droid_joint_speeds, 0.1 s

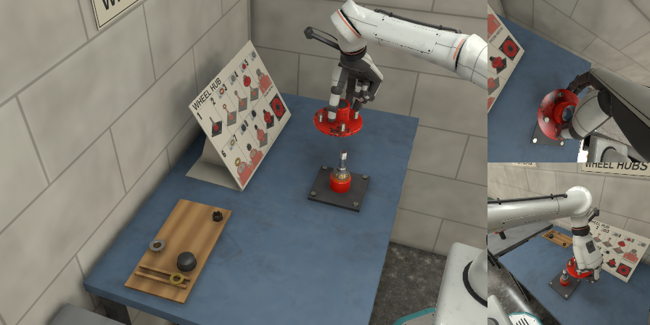R joints 18 10 82 -50 104 51, 557 -205 211, 6 33 -94, -19 -92 -33, 93, tips 22 14 176, 34 129 178, 9 129 178, -14 61 80, -31 59 72. Torso joints 364. Base. Camera 263 965 1015, 36 -68 -64, -90 -44 -3

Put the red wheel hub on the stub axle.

[-0.23, -0.41, 0.47, 0.08, -0.04, 0.13, 0.42, 0.000, 0.000, 0.000, 0.000, 0.000, 0.000, 0.000, 0.000, 0.000, 0.000, 0.000, 0.000, 0.000, 0.000, 0.000, 0.000, 0.000, 0.000, 0.00]
